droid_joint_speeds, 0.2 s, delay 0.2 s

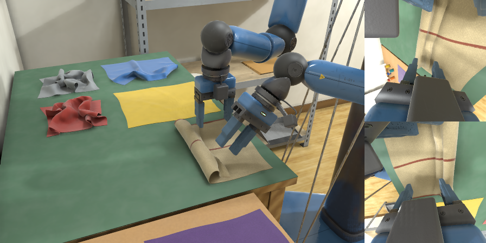R joints -25 10 101 0 -111 -63, 451 -39 858, 0 0 -100, 100 -3 0, 70. L joints -28 -12 115 -19 -67 -62, 470 82 857, 65 -1 -76, -76 2 -65, 39. Torso joints 687. Base. Camera 808 668 1312, -30 -81 -50, -93 36 -2

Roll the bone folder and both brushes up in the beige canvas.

[0.07, 0.11, -0.11, 0.00, 0.00, -0.07, 0.25, 0.14, 0.38, -0.03, 0.35, -0.87, -0.23, 0.41, 0.000, 0.000, 0.000, 0.00]
